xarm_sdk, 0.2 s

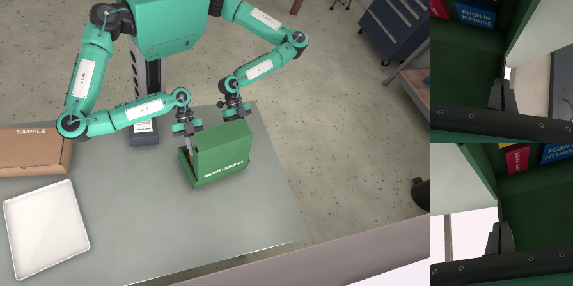R 608 -168 171, 79 -15 -59, 20 98 2, 2. L 636 56 170, 81 -6 -58, 6 100 -2, 2. Base. Camera 976 -491 1058, -35 40 -85, 54 82 17
right.set_servo_cartesian([608.4, -168.0, 171.3, 178.3, 54.0, 166.9])
right.set_gripper_position(15)
left.set_servo_cartesian([635.9, 56.5, 170.0, -177.9, 54.7, 178.0])
left.set_gripper_position(15)
base.move(0.0, 0.0, 0.0)

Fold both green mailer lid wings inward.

right.set_servo_cartesian([597.9, -165.2, 159.3, 178.1, 60.1, 167.3])
right.set_gripper_position(0)
left.set_servo_cartesian([625.4, 57.0, 156.9, -177.2, 61.6, 178.7])
left.set_gripper_position(1)
